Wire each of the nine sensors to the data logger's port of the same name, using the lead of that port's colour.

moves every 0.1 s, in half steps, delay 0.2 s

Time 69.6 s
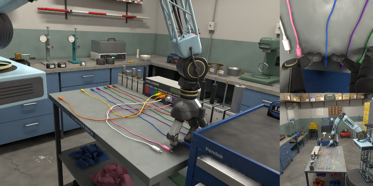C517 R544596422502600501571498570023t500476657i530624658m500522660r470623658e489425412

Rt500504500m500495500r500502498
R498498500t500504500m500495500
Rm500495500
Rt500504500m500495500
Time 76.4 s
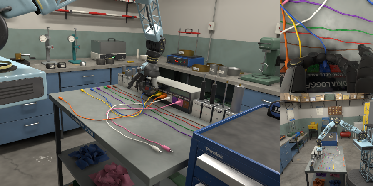C517 R512586539490599506431489571000t500486658i530604672m500508660r470604671e483440455

R498496502512498486500
hold
hold
hold
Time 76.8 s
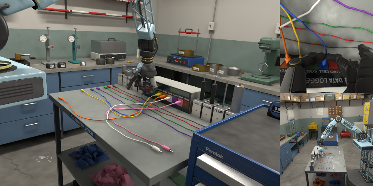C517 R511585540502598517428490568000t500485659i530604672m500507660r470604671e479434454

R502498504i500501499r500501500
R507498505t500506496i500497501m500493496r500498502
R509498507i500494503m500492496r500494503
R509498509i500493504r500493504
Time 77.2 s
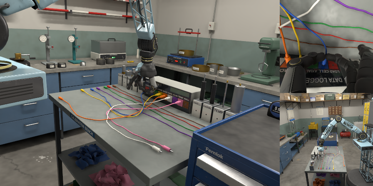C517 R512585541502599517428490568000t500485659i530604671m500507660r470605671e479435455

R509496509i500494503r500494503
R511496511
R511498511i500497501r500497501
R511498511502498498500
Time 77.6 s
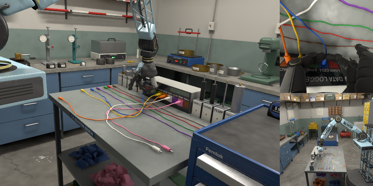C517 R513585541502599517428490568000t500485659i530596675m500507660r470597675e479435455

hold
R512496513
hold
hold
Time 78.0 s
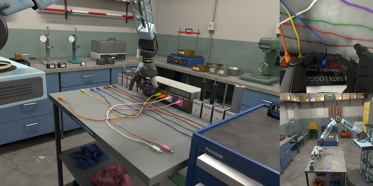C517 R513585541502599517428490568000t500485659i530595676m500507660r470595676e479435455

R509498509t500505497i500503499m500494497r500502499
R505498505t500500498i500513494m500502499r500513493
R498498498t500493500i500522488m500511500r500520488
R491496491t500491500i500521486m500514500r500523486
R484496486t500490500i500518486m500513501r500519487
R482496486t500495499i500509492
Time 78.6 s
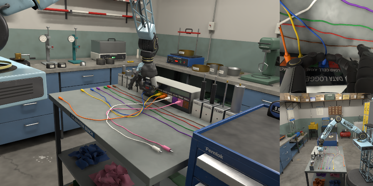C517 R512585541503598518427490568007t500482658i530612668m500512659r470610668e479434454

R487492490i500509492m500503500
R487486490i500505496
R485476490500498502500i500505496
R477468493500496502500i500503497
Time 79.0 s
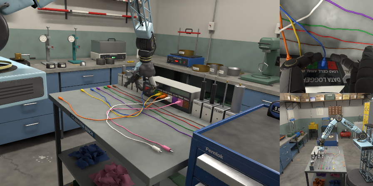C517 R509584539503598518427490568023t500476658i530621660m500522660r470623659e477431453

R462470501498486500500i500501499
R445476515496474500500i500502498
R429484533494460501500
R419492544492450501500
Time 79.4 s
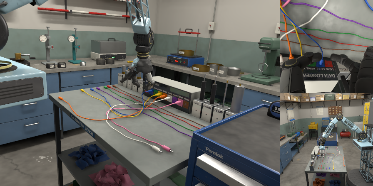C517 R503578538501598517422490562023t500475658i530623659m500522660r470623659e474426451

R412498551492444501500
R408498556494442499500
R408498556494442499500
R408500554494444499500
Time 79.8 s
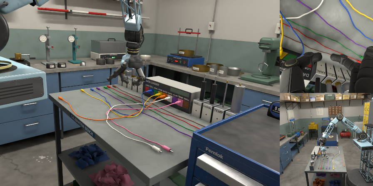C517 R486576547496599511405493531023t500475658i530623659m500522660r470623659e472429457

R408500556494444499500
R406500554496442497500
R406498554496442497500
R408498554496444497500
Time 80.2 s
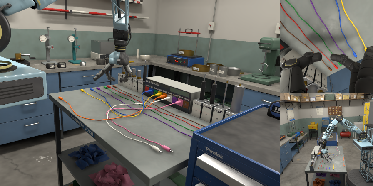C517 R466576559494600505401495489023t500476658i530623659m500522660r470623658e468435467

R417500550495450495500
R429500543497456494500
R445498531500468498500
R466498518500480498500
